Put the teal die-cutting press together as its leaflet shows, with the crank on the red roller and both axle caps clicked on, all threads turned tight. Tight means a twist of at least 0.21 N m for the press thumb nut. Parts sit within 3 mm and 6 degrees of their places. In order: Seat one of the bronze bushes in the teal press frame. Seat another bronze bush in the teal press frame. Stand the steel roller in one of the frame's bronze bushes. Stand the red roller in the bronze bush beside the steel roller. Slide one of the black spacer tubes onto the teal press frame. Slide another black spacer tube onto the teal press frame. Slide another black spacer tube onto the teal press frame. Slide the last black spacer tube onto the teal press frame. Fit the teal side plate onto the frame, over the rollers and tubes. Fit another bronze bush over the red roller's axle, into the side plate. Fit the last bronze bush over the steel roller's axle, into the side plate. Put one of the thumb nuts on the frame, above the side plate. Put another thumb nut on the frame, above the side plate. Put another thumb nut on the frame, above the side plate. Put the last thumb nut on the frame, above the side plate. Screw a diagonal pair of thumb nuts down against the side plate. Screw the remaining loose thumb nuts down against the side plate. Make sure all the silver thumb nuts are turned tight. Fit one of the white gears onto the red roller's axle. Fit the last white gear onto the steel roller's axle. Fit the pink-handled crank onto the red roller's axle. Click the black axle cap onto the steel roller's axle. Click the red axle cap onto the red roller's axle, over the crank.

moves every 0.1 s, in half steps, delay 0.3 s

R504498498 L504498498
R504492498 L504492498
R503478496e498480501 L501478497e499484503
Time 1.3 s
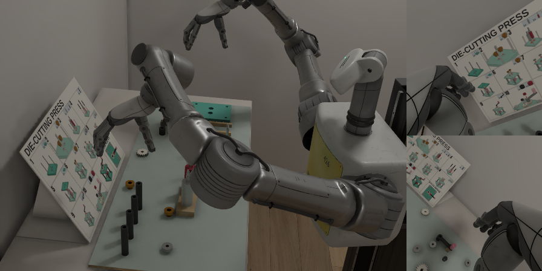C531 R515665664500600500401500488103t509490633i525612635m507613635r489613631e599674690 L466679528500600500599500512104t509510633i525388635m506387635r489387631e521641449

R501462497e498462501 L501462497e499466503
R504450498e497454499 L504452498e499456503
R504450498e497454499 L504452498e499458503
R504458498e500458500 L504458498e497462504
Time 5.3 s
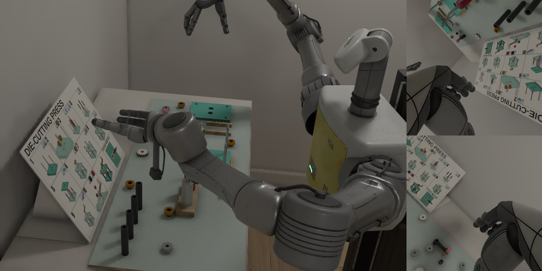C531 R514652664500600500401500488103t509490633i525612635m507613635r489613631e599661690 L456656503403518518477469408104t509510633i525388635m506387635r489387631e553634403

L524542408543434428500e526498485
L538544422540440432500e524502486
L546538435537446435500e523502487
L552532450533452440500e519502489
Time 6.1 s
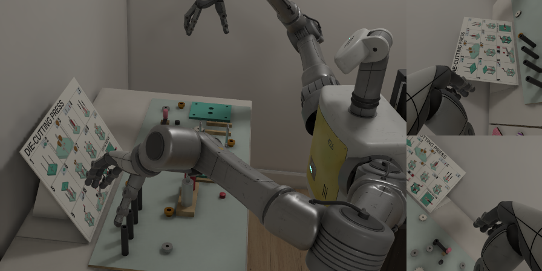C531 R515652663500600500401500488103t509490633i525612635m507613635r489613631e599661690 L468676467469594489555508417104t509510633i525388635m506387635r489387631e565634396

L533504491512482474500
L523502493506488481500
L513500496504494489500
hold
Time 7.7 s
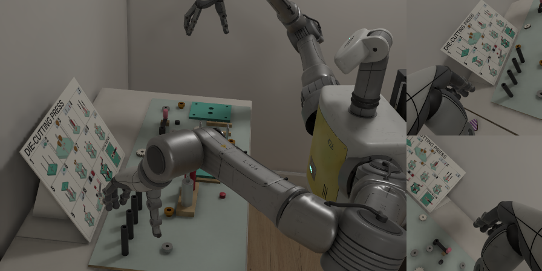C531 R515652663500600500401500488103t509490633i525612635m507613635r489613631e599661690 L480679464500600500573500432104t509510633i525388635m506387635r489387631e569634394

R501500497
R497502495498498501500
R493506495e489506501
R489510492498496501500e485512501 Le495510498
R485514487496494500500e483514502
R481516485494492501500e480512501
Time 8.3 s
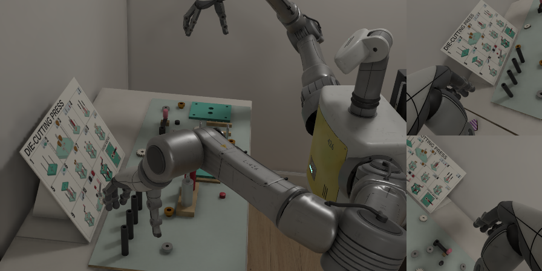C531 R513653663500600499401500487103t509490633i525612635m507613635r489613631e599662690 L480679464500600500573500432104t509510633i525388635m506387635r489387631e569634394

R476518483494492501500e476514501
R473522477494490501500e476516501
R469524473492490502500e469518500
R464526466492488502500e469520500
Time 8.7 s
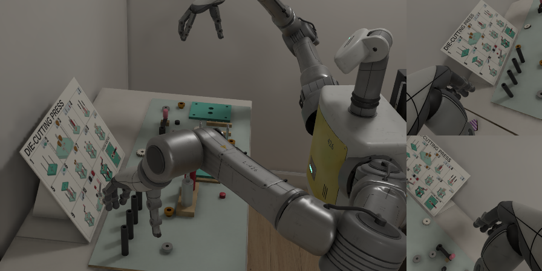C531 R509657660500600495402500482103t509490633i525612635m507613635r489613631e595665690 L480679464500600500573500432104t509510633i525388635m506387635r489387631e568635394

R461526461492486502500e462522499
R458526456490486503500e456522497
R456526450490484503500e458520496
R455528444490482503500e453516494
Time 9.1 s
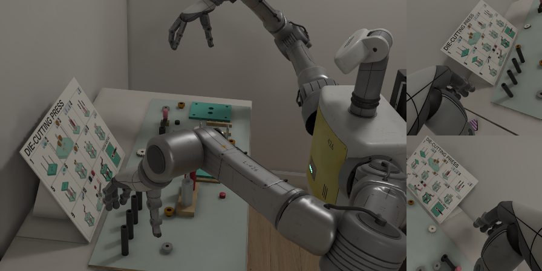C531 R501663653501599490404498473103t509490633i525612635m507613635r489613631e588669690 L480679464500600500573500432104t509510633i525388635m506387635r489387631e568635394

R454524438493482503500e447516492
R453524431493482503500e440516491
R455522426493480503500e440510487
R457518421493478503500e437506484
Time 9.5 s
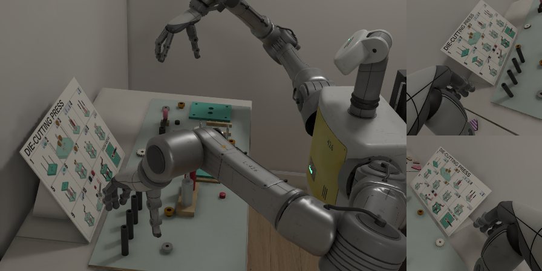C531 R491669641502599484408496461103t509490633i525612635m507613635r489613631e577672689 L480679464500600500573500432104t509510633i525388635m506387635r489387631e568635394

R460516417495480503500e436500482
R461514415495480504500e438494481
R464512413495478504500e439490479 Le496500502
R469510413497480504500e439486476 Le496504502
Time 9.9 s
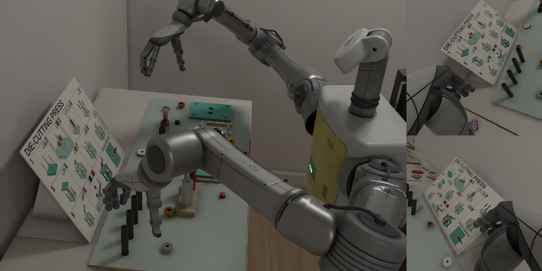C531 R481674625504598481415494448103t509490633i525612635m507613635r489613631e564672686 L480679464500600500573500432104t509510633i525388635m506387635r489387631e568635394

R473508413500480504500e441480475 Le495504503
R479506415500480504500e445474473
R481504420503482505500e452468474
R486504425503484505500e456466474
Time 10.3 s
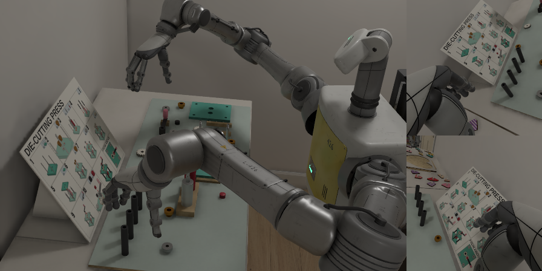C531 R474676607506598482424492435103t509490633i525612635m507613635r489613631e551668681 L480679464500600500573500432104t509510633i525388635m506387635r489387631e568635394

R489502432504486505500e457462472
R492502437504486505500e465458475
R493502444504488505500e470458475
R494502452504488505500e475458476
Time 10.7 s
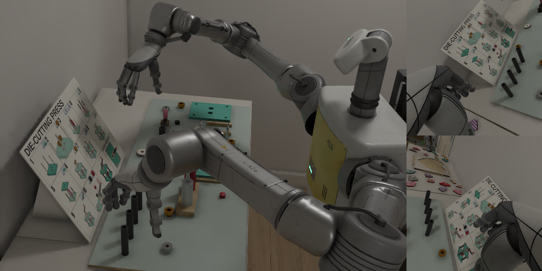C531 R470678591506599486433494426103t509490633i525612635m507613635r489613631e542661675 L480679464500600500573500432104t509510633i525388635m506387635r489387631e569635394

R496500460507490505500e477458476
R499500465507492505500e482458477
R499500471507494505500e486464480
R498498477506494504500e489466483
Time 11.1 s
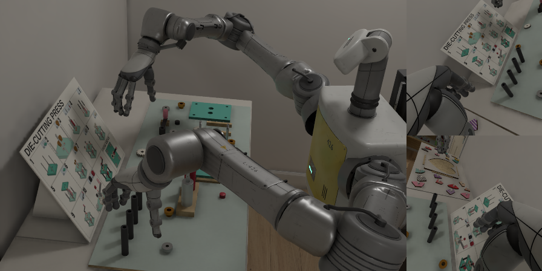C531 R468679580505599491440496420103t509490633i525612635m507613635r489613631e536651670 L480679464500600500573500432104t509510633i525388635m506387635r489387631e569635394

R498498481504496505500e491466482
R500498487504496505500e492472484
R502498490504496505500e493476486
R501498493504498503500e494478487
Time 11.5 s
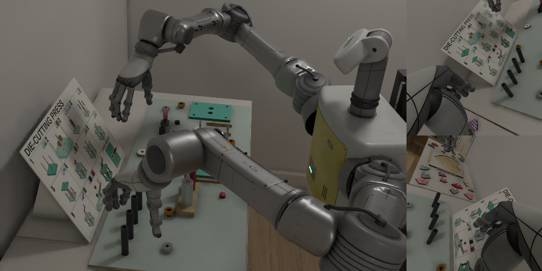C531 R467679575502600496444498417103t509490633i525612635m507613635r489613631e534643666 L480679464500600500573500432104t509510633i525388635m506387635r489387631e569635394

R500498496503500501500e495484489
R501498497503500501500e496488491
Re495496494
R502498499
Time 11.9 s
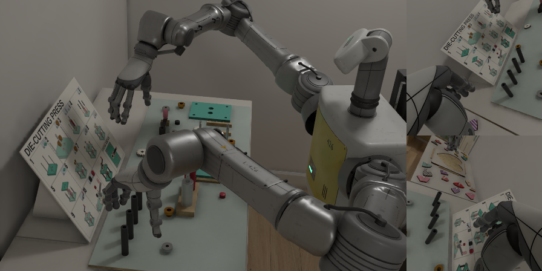C531 R466679574501600499445500416103t509490633i525612635m507613635r489613631e534638664 L480679464500600500573500432104t509510633i525388635m506387635r489387631e569635394

hold
hold
hold
hold
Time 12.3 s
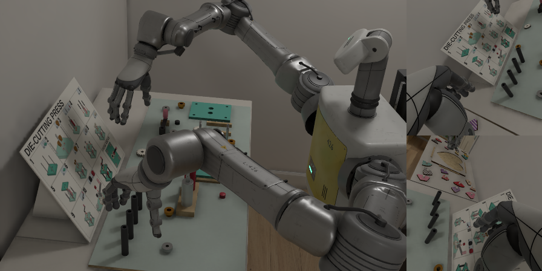C531 R466679573500600500445500416103t509490633i525612635m507613635r489613631e534637663 L480679464500600500573500432104t509510633i525388635m506387635r489387631e569635394

hold
R504496500
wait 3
B499499499
B494495497
B486488493
B477480488
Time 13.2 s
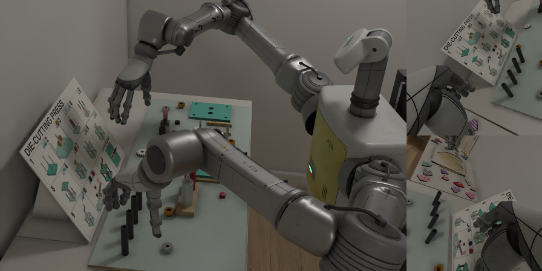C531 R466679573500600500445500416103t509490633i525612635m507613635r489613631e534637664 L480679464500600500573500432104t509510633i525388635m506387635r489387631e569635394

B469473484
B462467480
B457462477
B453459475
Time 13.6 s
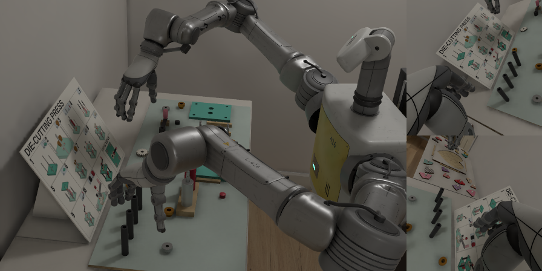C531 R474679584501600500443501418103t509490633i525612635m507613635r489613631e547637675 L484679474500600501571500430104t509510633i525388635m506387635r489387631e572634404

B450457474
B449456473
B450457474
B453460475
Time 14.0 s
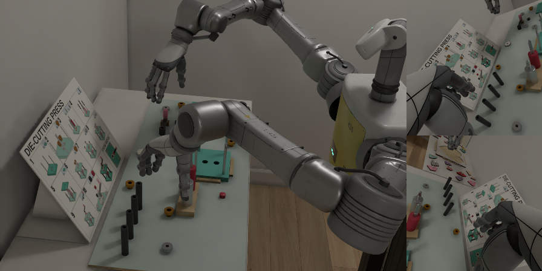C531 R494679613500600500438500422103t509490633i525612635m507613635r489613631e574637699 L497679503500600500566500425104t509510633i525388635m506387635r489387631e580635427

B457463477
B463468480
B470474485
B479482489
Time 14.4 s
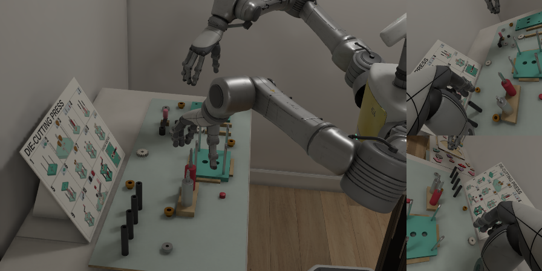C531 R520679643500600500432500427103t509490633i525612635m507613635r489613631e605637721 L514679533500600500560500420104t509510633i525388635m506387635r489387631e590635450

B488489493
hold
hold
hold
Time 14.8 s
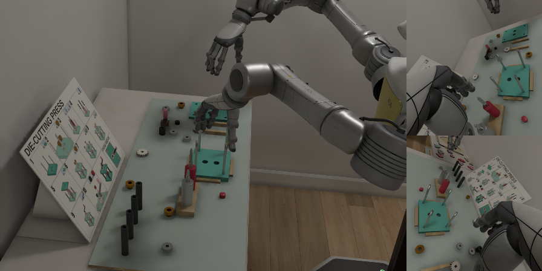C531 R535679658500600500429500430103t509490633i525612635m507613635r489613631e619638731 L525679548500600500557500418104t509510633i525388635m506387635r489387631e596635461

hold
hold
hold
hold
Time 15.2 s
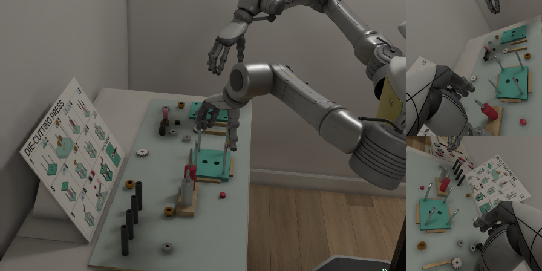C531 R534679658501600500429500430103t509490633i525612635m507613635r489613631e620637732 L524679548500600500557500418104t509510633i525388635m506387635r489387631e596635461

hold
hold
hold
E506500
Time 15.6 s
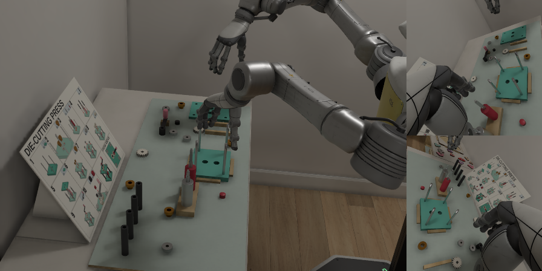C531 R535679658500600500429500430103t509490633i525612635m507613635r489613631e620637732 L524679548500600500557500418104t509510633i525388635m506387635r489387631e596635461

E527499
E558497
E589495
E605494
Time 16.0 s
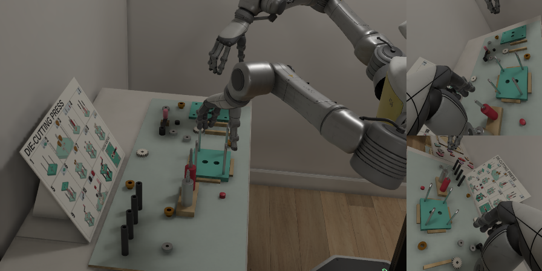C531 R535679658500600500429500430103t509490633i525612635m507613635r489613631e620637732 L524679548500600500557500418104t509510633i525388635m506387635r489387631e596635461

E601495
E575496
hold
hold
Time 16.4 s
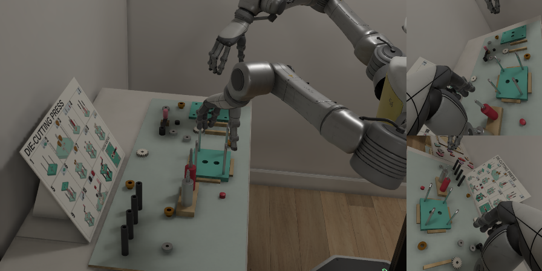C531 R535679658500600500429500430103t509490633i525612635m507613635r489613631e620637732 L524679548500600500557500418104t509510633i525388635m506387635r489387631e596635461

hold
hold
hold
hold
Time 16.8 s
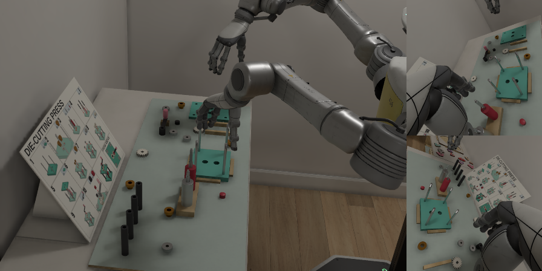C531 R535679658500600500429500430103t509490633i525612635m507613635r489613631e620637732 L524679548500600500557500418104t509510633i525388635m506387635r489387631e596635461

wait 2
Rr500491501
Rr499460495
Ri501500500r500434467
Rr500445446
Rr502474452
Rr501497473
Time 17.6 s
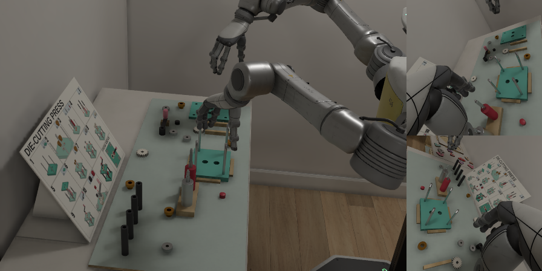C531 R535679658500600500429500430103t509490633i525612635m507613635r487569624e620637732 L524679548500600500557500418104t509510633i525388635m506387635r489387631e596635461

Rr501500491
Rr500500495
R503510494t501505501i500496501m500497500
R504530483t501509501i500493501m500493500
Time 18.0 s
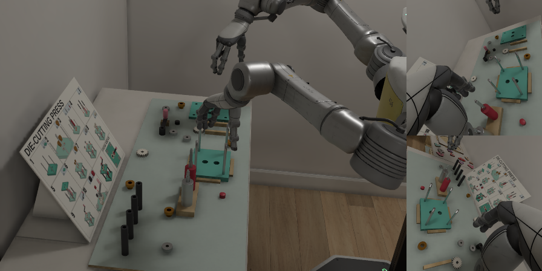C531 R535679658500600500429500430103t509490633i526612635m507613635r489544574e620637732 L524679548500600500557500418104t509510633i525388635m506387635r489387631e596635461

R507552471t502511500i500490500m500490500
R508572461t502510500i500490500m500489500
R510582457t502509500i500491499m500489500
R510584455t502510500i500491500m500489500
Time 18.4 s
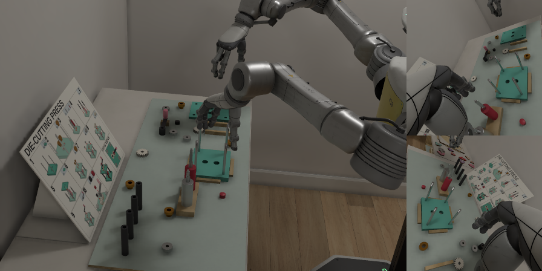C531 R535685655500600500429500430090t510499634i526604636m506606635r489544571e618639731 L524679548500600500557500418104t509510633i525388635m506387635r489387631e596635461

R510584455t502510500i500490500m500489500e467532491
R512584455t502511500i500489500m500489500e465538489
R512582455t502510500i500489500m500490500
R510584455t502509500i500489500m500490500
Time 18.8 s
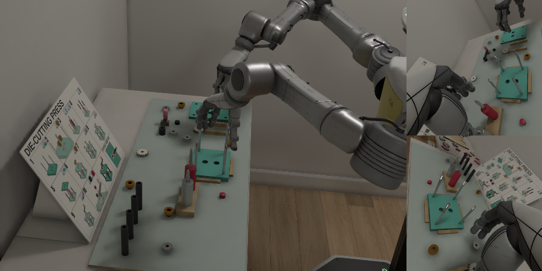C531 R537703645501600500429501430064t512511634i526592636m506592635r489544571e612646730 L524679548500600500557500418104t509510633i525388635m506387635r489387631e596635461

R508576461t500506499i500496499m500496499
R507558469t500498500i500499500m500499500
R506534481t500499500i500499500m500498500
R505514491i500499500m501500500
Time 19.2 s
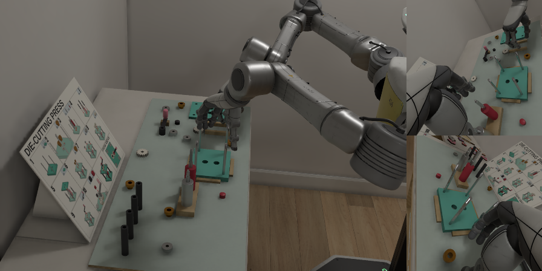C531 R538721636501600500429501430041t514522634i526579635m506580635r489544571e604657727 L524679548500600500557500418104t509510633i525388635m506387635r489387631e596635461

Rt501514498i499493499m500494498r500500498
Rt500501500i500499500m500499500r500500501
Rt500500501r500500501
hold
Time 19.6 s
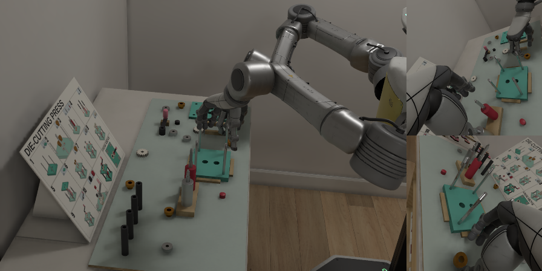C531 R539725633500600500429500430038t514524633i525577635m507578635r489544571e602661727 L524679548500600500557500418104t509510633i525388635m506387635r489387631e596635461

hold
R500498502
hold
hold
hold
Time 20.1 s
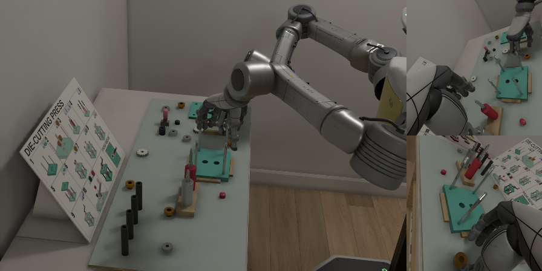C531 R539725633500600500429500430038t514524634i526578635m507578635r489544572e602661727 L524679548500600500557500418104t509510633i525388635m506387635r489387631e596635461

R502524502500500502500
R504548502
R504550502
R502534500t500503500i500499500m500499500
R502518500t501506500i500495500m500495500
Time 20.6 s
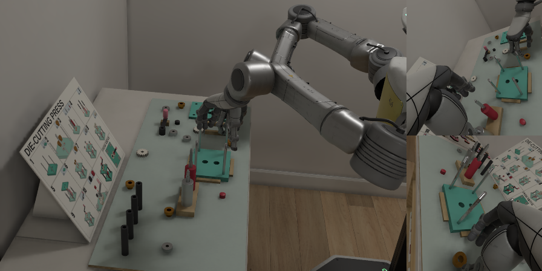C531 R539729634500600500429500430038t514524634i526578635m507578635r489544572e602665727 L525679548500600500557500418104t509510633i525388635m506387635r489387631e596635461

Rt501509500i500492500m500492500
Rt501507500i500490500m500490500
Ri500495500m500495500
Rt500500499i500499500m500495500
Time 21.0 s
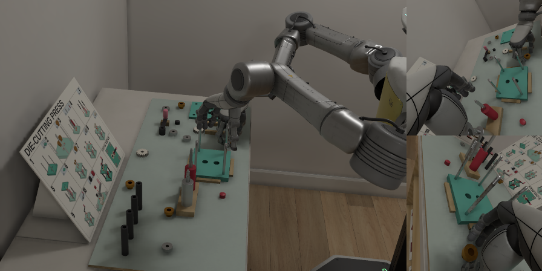C531 R539735634500600500429500430031t515528634i526575635m507575635r489544572e602669727 L524679548500600500557500418104t509510633i525388635m506387635r489387631e596635461

Rt500505498i500498499m500500499r500500499
R502496500t501509498i499496499m500498499r500500498
R502490500t501510498r500500497
R502482500t501508498i499496499m500497499r500500497
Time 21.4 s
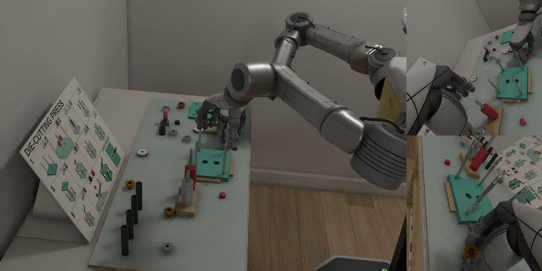C531 R539735634500600500429500430022t515530634i526569636m507568636r489544572e602669727 L524679548500600500557500418104t509510633i525388635m506387635r489387631e596635461

R502474500t500507498i499495498r500500497
R502470500t500507498m500496498r500500497
R502470500t500508498r500500497e500474500
R502480500t500508498r500501497
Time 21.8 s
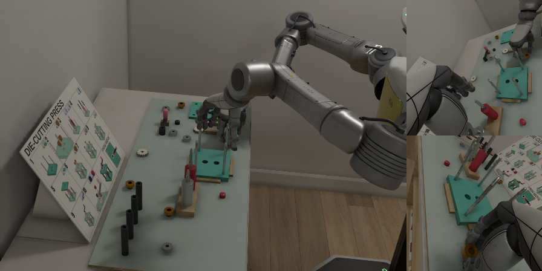C531 R539733634500600500429500430020t516533634i526570636m507569635r489544568e602666727 L524679548500600500557500418104t509510633i525388635m506387635r489387631e596635461

Rt500509498m500497499r500501497
Rt500509498r500501497
Rt500509498i499495499r500501497
R500494500t500509498m500496499
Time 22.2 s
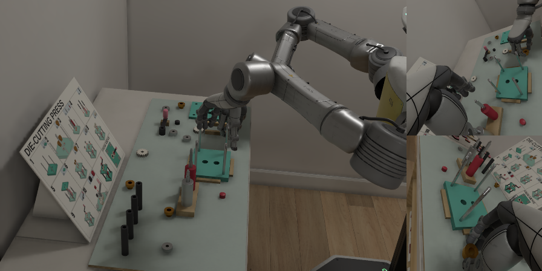C531 R539728634500600500429500430020t516532634i525569635m507568635r489544564e602663727 L525679548500600500557500418104t509510633i525388635m506387635r489387631e596634461

R495468490t500510498r500501498
R488440479t500510498i500494499r500501499
R481416470t500510497
R478404464t500510497
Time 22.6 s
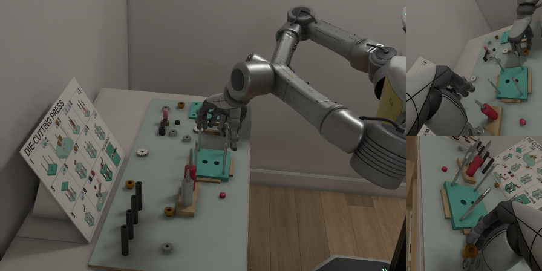C531 R538728634500600500429500430020t516533634i525569635m507569635r489545561e602662726 L524679548500600500557500418104t509510633i525388635m506387635r489387631e596634461

R474404458t500511497m500495498
R467418451t500510497e459452448
R456462436t500510497i498494498
R448508423500498500500t500510497
